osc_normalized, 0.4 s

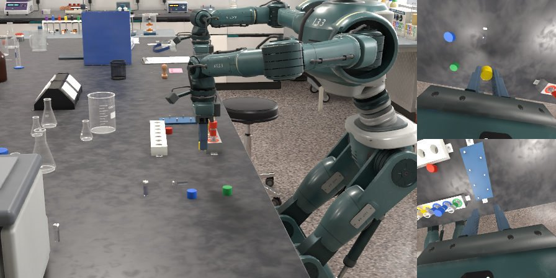R 400 -462 162, -1 0 -100, 0 -100 0, 33. L 450 162 107, -1 0 -100, 0 -100 0, 24. Base. Camera 600 1770 613, -10 -95 -29, -99 10 0

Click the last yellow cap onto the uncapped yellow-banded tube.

[0.000, 0.000, 0.000, 0.000, 0.000, 0.000, 0.40, -0.197, -0.524, 0.111, 0.000, 0.000, 0.000, 0.73, 0.000, 0.000, 0.000]
